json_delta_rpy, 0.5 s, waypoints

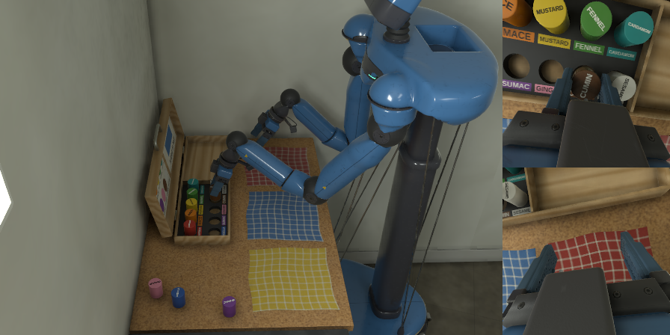R 436 -251 959, 57 0 -82, 0 -100 0, 94. L 593 -34 894, 37 0 -93, 0 -100 0, 39. Base. Camera 513 1513 2154, -3 -80 -60, -100 3 1

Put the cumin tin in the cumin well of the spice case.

{"left": {"position": {"x": -0.2, "y": -0.2, "z": -12.2}, "rotation": {"roll": 0.0, "pitch": -0.1, "yaw": 0.0}, "grip": 0.37}}
